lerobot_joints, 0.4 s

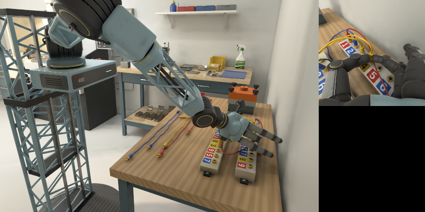R joints 43 74 47 104 134 19 -119, 866 81 945, 68 56 -48, 64 -77 1, 5, tips 0 -17 158, 30 95 176, 0 11 162, -30 95 176. Torso joints 649. Base. Camera 775 -762 1350, -32 88 -35, 94 34 0
{"j1.pos": 42.9, "j2.pos": 74.3, "j3.pos": 47.2, "j4.pos": 104.2, "j5.pos": 133.5, "j6.pos": 18.6, "j7.pos": -118.6, "grip.pos": 3, "thumb_x.pos": 0.0, "thumb_y.pos": -16.8, "thumb_z.pos": 157.8, "index_x.pos": 30.3, "index_y.pos": 95.0, "index_z.pos": 176.1, "middle_x.pos": 0.0, "middle_y.pos": 11.3, "middle_z.pos": 162.0, "ring_x.pos": -30.3, "ring_y.pos": 95.0, "ring_z.pos": 176.4, "t1.pos": 649.4, "forward.pos": 0.0, "left.pos": 0.0, "turn_left.pos": 0.0}

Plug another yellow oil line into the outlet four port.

{"j1.pos": 40.1, "j2.pos": 70.1, "j3.pos": 44.4, "j4.pos": 106.1, "j5.pos": 139.8, "j6.pos": 22.6, "j7.pos": -118.4, "grip.pos": 8, "thumb_x.pos": 0.0, "thumb_y.pos": -21.5, "thumb_z.pos": 157.6, "index_x.pos": 30.3, "index_y.pos": 94.4, "index_z.pos": 176.1, "middle_x.pos": 0.0, "middle_y.pos": 15.9, "middle_z.pos": 161.9, "ring_x.pos": -30.3, "ring_y.pos": 94.4, "ring_z.pos": 176.4, "t1.pos": 649.4, "forward.pos": 0.0, "left.pos": 0.0, "turn_left.pos": 0.0}
